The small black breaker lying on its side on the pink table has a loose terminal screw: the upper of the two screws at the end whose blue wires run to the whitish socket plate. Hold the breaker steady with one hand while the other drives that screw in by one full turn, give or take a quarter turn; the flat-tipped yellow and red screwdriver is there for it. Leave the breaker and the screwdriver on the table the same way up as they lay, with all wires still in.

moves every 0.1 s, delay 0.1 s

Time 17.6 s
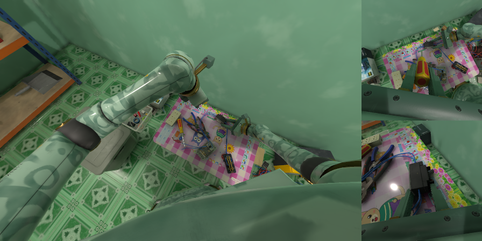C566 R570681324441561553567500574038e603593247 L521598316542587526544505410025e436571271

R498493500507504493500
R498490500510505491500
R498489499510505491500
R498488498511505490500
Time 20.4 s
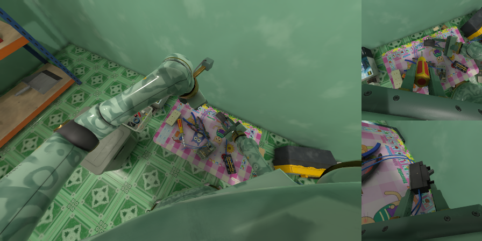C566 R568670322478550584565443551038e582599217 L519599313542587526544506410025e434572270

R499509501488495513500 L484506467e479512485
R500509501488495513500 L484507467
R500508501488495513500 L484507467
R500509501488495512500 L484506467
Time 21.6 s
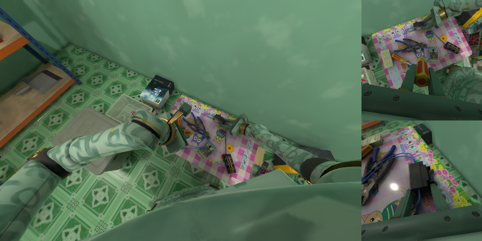C566 R568682324441562553567500575038e603593247 L504606283543587526543506410025e414582254

L500499500
R500501499500500500510
R500501499500500500503
R500501500500500500505
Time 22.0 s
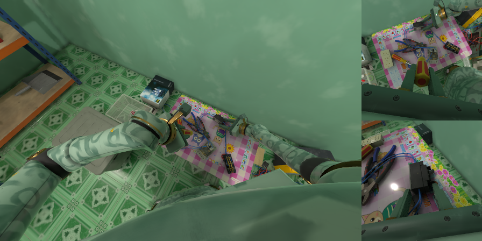C566 R568681324441561553567500575048e603593247 L504606283543587526543505410025e414582254

hold
hold
hold
R500498499
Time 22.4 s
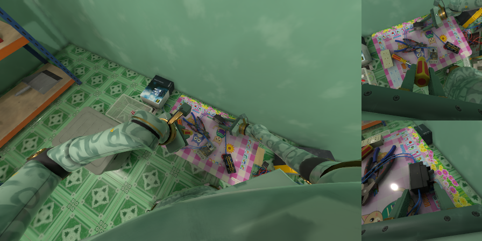C566 R568682324441561553566500575052e603593247 L504606283543587526543506410025e414582254

R503485497
R506471495500500499497
R505467494500498498500
R501471496500496497500
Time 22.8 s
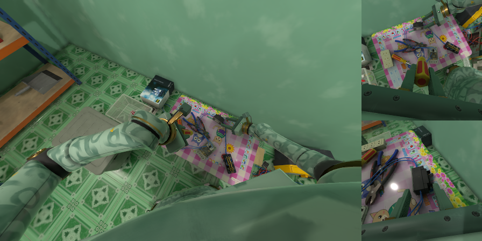C566 R569674323442562552567499575049e609589245 L504605283543587526543505410025e414582254

R495480499500493495500
R490489501501489492495
R487495504501486490500e511481533
R486499505500485489497
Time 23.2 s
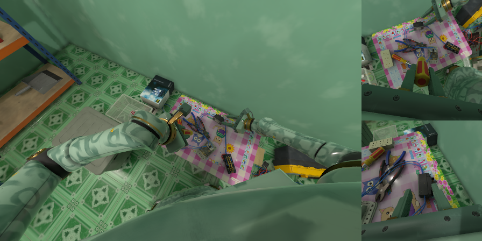C566 R567667322442567546557493582044e619580248 L504605283543587526543506410025e414582254

R486500505500485488500
R487501504501485487500
R487501505501485487500
R487501505500485487495
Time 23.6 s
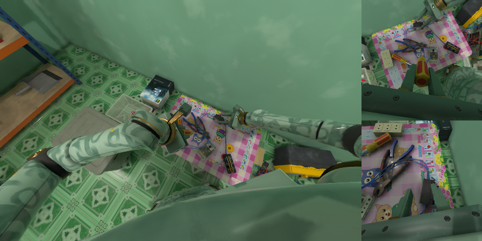C566 R561667325446577535536484592041e620572265 L504605283543587526543506410025e414582254

R488501504500485487500
R488501505500485488497
R487501505500485488500
R487500506500485487500
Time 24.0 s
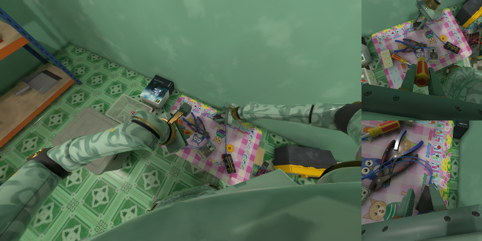C566 R556668327454585524511479597033e616567279 L504605283543587526543506410025e414582254

R487500506501484487500
R488501506501485487495
R488501506501485487500
R487500506500485488497
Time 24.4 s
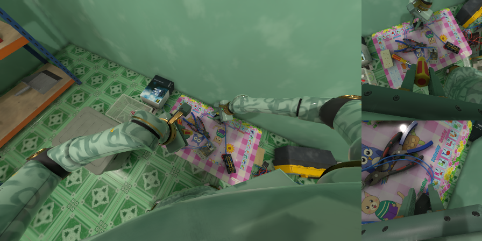C566 R551668330466593516485478597028e610569284 L504605283543587526543506410025e414582254

R487499507500485488500
R488499506501485487500
R488500507501485487500
R488500507501485488495
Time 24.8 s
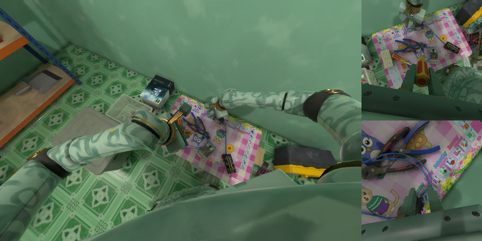C566 R546669333481598511461482590025e603571290 L504605283543587526543506410025e414582254

R488500507501485488500
R488499507501485487497
R487499507501485487500
R488499507500486488497
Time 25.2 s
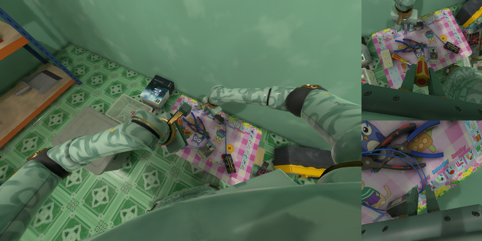C566 R540669336496600509439491579017e592572296 L504605283543587526543506410025e414582254

R490503506500487489500
R492507505501490491500
R495506503501494495500
hold
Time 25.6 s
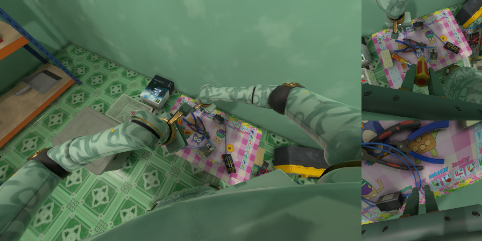C566 R537671339509599510426500567014e581574299 L504605283543587526543505410025e414582254

hold
hold
R501511499500506500500
R502521498500511500500
R501521498500510500500
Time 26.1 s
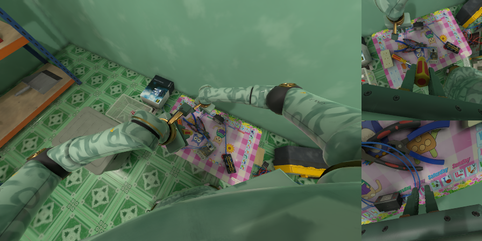C566 R536672339510599510427500569014e579576299 L504605283543587526543506410025e414582254

R501515499
R500511500
R500509500500501500500e492502500
R500505499e495500501
